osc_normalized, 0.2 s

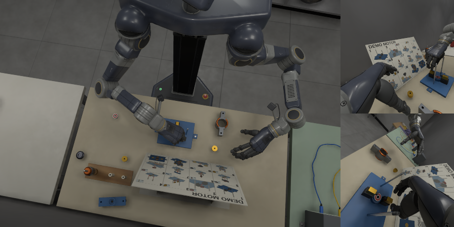R 411 11 950, 16 4 -99, 12 99 6, 28, tips 15 25 124, 23 68 125, 6 69 125, -10 40 64, -21 39 57. L 396 285 1012, 6 -62 -78, -88 33 -33, 96, tips 15 12 123, 21 -106 124, 4 -106 125, -13 -107 122, -28 -104 102. Base. Camera 603 33 2010, -27 -6 -96, -18 98 -1

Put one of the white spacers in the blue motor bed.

[0.020, -0.051, 0.076, 0.034, 0.042, -0.175, 0.41, 0.000, 0.000, 0.000, 0.000, 0.000, 0.000, 0.000, 0.000, 0.000, 0.001, 0.008, 0.010, 0.000, 0.000, 0.000, 0.000, 0.000, 0.000, 0.000, 0.000, 0.000, -1.00, 0.000, 0.000, 0.000, 0.000, 0.000, 0.000, 0.000, 0.000, 0.000, 0.000, 0.000, 0.000, 0.000, 0.000, 0.000, 0.000, 0.000, 0.000]
